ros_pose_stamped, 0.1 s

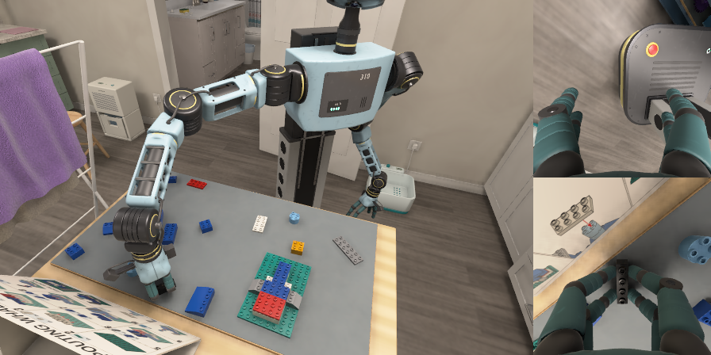R 389 -642 853, 0 0 -100, -98 -21 0, 11, tips 18 -13 131, 19 14 131, -19 14 131, -19 -14 131. L 59 268 469, 0 -17 -98, 0 -98 17, 112, tips 19 66 131, 19 -66 131, -19 -66 131, -19 66 131. Base. Camera 828 -550 1499, -73 29 -62, 35 94 3
right_pose: {position: {x: 0.3893, y: -0.6423, z: 0.8530}, orientation: {x: 0.779, y: -0.627, z: 0.000, w: 0.002}}
right_gripper: {position: 0.0111}
right_thumb: {thumb_x: 0.0182, thumb_y: -0.0133, thumb_z: 0.1309}
right_index: {index_x: 0.0186, index_y: 0.0140, index_z: 0.1311}
right_middle: {middle_x: -0.0186, middle_y: 0.0138, middle_z: 0.1313}
right_ring: {ring_x: -0.0186, ring_y: -0.0136, ring_z: 0.1309}
left_pose: {position: {x: 0.0587, y: 0.2678, z: 0.4689}, orientation: {x: 0.996, y: 0.001, z: -0.001, w: 0.088}}
left_gripper: {position: 0.1117}
left_thumb: {thumb_x: 0.0186, thumb_y: 0.0661, thumb_z: 0.1311}
left_index: {index_x: 0.0186, index_y: -0.0661, index_z: 0.1311}
left_middle: {middle_x: -0.0186, middle_y: -0.0661, middle_z: 0.1311}
left_ring: {ring_x: -0.0186, ring_y: 0.0661, ring_z: 0.1311}
base: {forward: 0.0000, left: 0.0000, turn_left: 0.000}

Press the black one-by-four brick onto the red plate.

right_pose: {position: {x: 0.3892, y: -0.6423, z: 0.8530}, orientation: {x: 0.779, y: -0.627, z: 0.000, w: 0.002}}
right_gripper: {position: 0.0000}
right_thumb: {thumb_x: 0.0182, thumb_y: 0.0037, thumb_z: 0.1230}
right_index: {index_x: 0.0186, index_y: -0.0110, index_z: 0.1181}
right_middle: {middle_x: -0.0186, middle_y: -0.0112, middle_z: 0.1173}
right_ring: {ring_x: -0.0186, ring_y: 0.0114, ring_z: 0.1179}
left_pose: {position: {x: 0.0586, y: 0.2677, z: 0.4689}, orientation: {x: 0.996, y: 0.001, z: -0.001, w: 0.087}}
left_index: {index_x: 0.0186, index_y: -0.0661, index_z: 0.1310}
left_middle: {middle_x: -0.0186, middle_y: -0.0661, middle_z: 0.1310}
left_ring: {ring_x: -0.0186, ring_y: 0.0661, ring_z: 0.1310}
